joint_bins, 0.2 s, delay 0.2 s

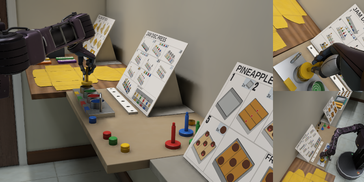R joints 99 -8 -106 64 67 -78 93, 587 126 106, 1 -1 -100, 96 -27 1, 3, tips 14 30 104, 21 46 106, 5 46 105, -8 36 47, -18 35 43. Torso joints 578. Base. Camera -443 -1050 463, 73 63 -27, 66 -75 1

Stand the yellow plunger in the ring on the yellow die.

122 128 130 127 122 127 128 0 127 128 128 128 128 128 128 128 128 128 128 128 128 128 128 128 128 128 128
